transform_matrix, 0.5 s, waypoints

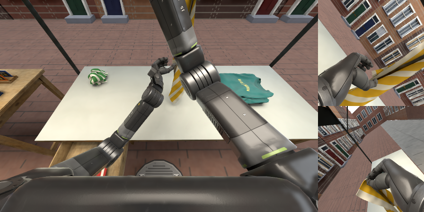R 588 -123 1409, 91 -24 -34, -25 -97 0, 0, tips 12 37 125, 21 49 125, 4 51 128, -13 46 121, -28 49 109. L 557 -52 1139, 65 -76 7, -76 -65 0, 40, tips 15 -20 124, 21 -74 125, 4 -75 125, -13 -75 122, -27 -77 109. Base. Head 0 54. Camera 68 0 1445, 58 0 -81, 0 -100 0
right matrix: 0.333 -0.252 0.909 0.588 -0.086 -0.968 -0.237 -0.123 0.939 0.001 -0.344 1.409; gripper: 0.000; thumb: 0.012 0.037 0.125; index: 0.021 0.049 0.125; middle: 0.004 0.051 0.128; ring: -0.013 0.046 0.121; little: -0.028 0.049 0.109
left matrix: -0.044 -0.760 0.648 0.557 0.052 -0.650 -0.758 -0.052 0.998 0.000 0.068 1.139; gripper: 0.040; thumb: 0.015 -0.020 0.124; index: 0.021 -0.074 0.125; middle: 0.004 -0.075 0.125; ring: -0.013 -0.075 0.122; little: -0.027 -0.077 0.109
base: 0.000 0.000 0.000
head: 0.001 0.942

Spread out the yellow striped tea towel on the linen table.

right matrix: 0.333 -0.252 0.909 0.588 -0.085 -0.968 -0.237 -0.123 0.939 0.001 -0.343 1.409; thumb: 0.016 0.057 0.119; index: 0.020 0.039 0.121; middle: 0.004 0.042 0.124; ring: -0.013 0.047 0.121
left matrix: -0.044 -0.760 0.648 0.567 0.052 -0.650 -0.758 -0.064 0.998 0.000 0.068 1.139; thumb: 0.015 -0.019 0.124; index: 0.021 -0.075 0.125; little: -0.028 -0.077 0.109
head: -0.001 0.941
